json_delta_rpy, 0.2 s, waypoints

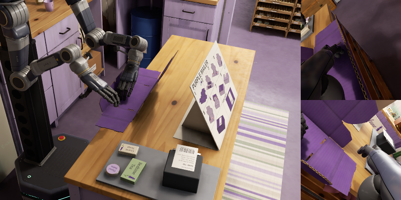R 448 -217 977, 6 -15 -99, 100 1 6, 96, tips 15 -36 106, 21 130 107, 4 131 108, -12 131 104, -31 125 83. L 471 7 902, -5 0 -100, -2 100 0, 96, tips 15 36 106, 21 -130 107, 5 -130 109, -13 -131 104, -30 -124 84. Base. Camera 983 -1215 1810, -24 77 -59, 94 33 4

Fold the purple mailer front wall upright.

{"right": {"position": {"x": 41.0, "y": -10.3, "z": -3.0}, "rotation": {"roll": 5.3, "pitch": 8.1, "yaw": 1.1}, "thumb": {"thumb_x": -0.7, "thumb_y": 0.1, "thumb_z": 0.1}, "ring": {"ring_x": 0.3, "ring_y": 0.2, "ring_z": 0.2}, "little": {"little_x": 0.4, "little_y": -0.4, "little_z": 0.4}}, "left": {"position": {"x": 41.8, "y": 30.1, "z": 1.3}, "rotation": {"roll": -0.4, "pitch": -5.0, "yaw": 0.1}, "thumb": {"thumb_x": 0.4, "thumb_y": -0.1, "thumb_z": -0.1}, "index": {"index_x": 0.1, "index_y": 0.2, "index_z": 0.1}, "middle": {"middle_x": -0.7, "middle_y": -1.0, "middle_z": 0.0}, "little": {"little_x": 0.1, "little_y": -0.9, "little_z": -1.3}}, "base": {"forward": 0.0, "left": -0.1, "turn_left": 0.0}}
